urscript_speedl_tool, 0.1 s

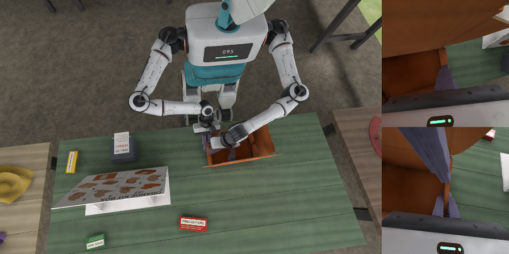R 102 1028 260, 9 83 -55, -99 0 -16, 9. L 117 962 229, -29 95 -6, -94 -30 -15, 0. Base. Camera 1053, 1 94 35, 100 -1 0

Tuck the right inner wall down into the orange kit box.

speedl(in_tool([0.000, 0.000, 0.000, 0.00, 0.00, 0.00]), a=5) # right
rq_move(239) # right
speedl(in_tool([0.000, 0.000, 0.000, 0.00, 0.00, 0.00]), a=5) # left
rq_move(253) # left
set_base([0.000, 0.000, 0.00])
